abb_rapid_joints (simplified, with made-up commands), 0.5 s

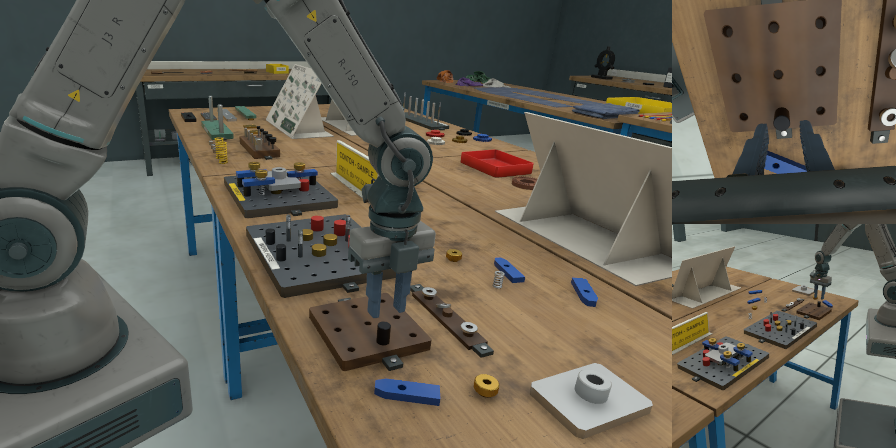R joints 21 26 -10 119 8 36 -105, 440 -210 81, 1 0 -100, 93 -37 1, 32. Torso joints 540. Base. Camera -43 -583 460, 65 65 -39, 72 -70 3
MoveAbsJ [21.1,26.0,-9.5,118.7,7.9,35.7,-104.5], v10, fine, tool0;
g_MoveTo 31.8;
Set_torso [540.3];
Set_base [0.0,0.0,0.0];

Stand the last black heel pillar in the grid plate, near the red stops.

MoveAbsJ [22.5,30.1,-8.2,119.8,8.9,30.6,-105.7], v80, fine, tool0;
